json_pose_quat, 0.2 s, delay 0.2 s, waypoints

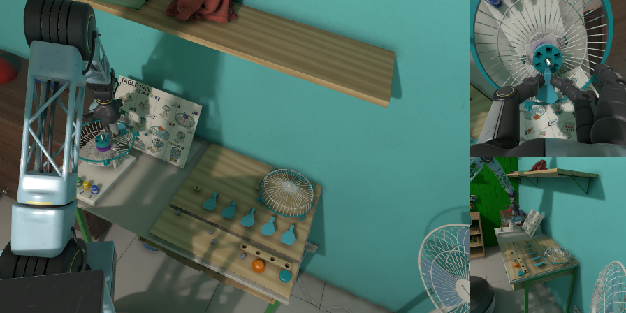R 750 -52 196, 15 3 -99, 84 52 14, 8, tips 0 -18 175, 30 95 176, 0 14 178, -30 95 176. Camera -314 -244 1151, 67 -22 -71, -18 -97 14
{"arm": {"position": [0.750, -0.052, 0.196], "rotation": [0.056, 0.487, 0.870, 0.050], "gripper": 0.008, "thumb": [0.000, -0.018, 0.175], "index": [0.030, 0.095, 0.176], "middle": [0.000, 0.014, 0.178], "ring": [-0.030, 0.095, 0.176]}}

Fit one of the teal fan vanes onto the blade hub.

{"arm": {"position": [0.749, -0.053, 0.188], "rotation": [0.057, 0.501, 0.862, 0.049], "gripper": 0.000, "thumb": [0.000, -0.016, 0.175], "index": [0.030, 0.094, 0.176], "middle": [0.000, 0.011, 0.177]}}
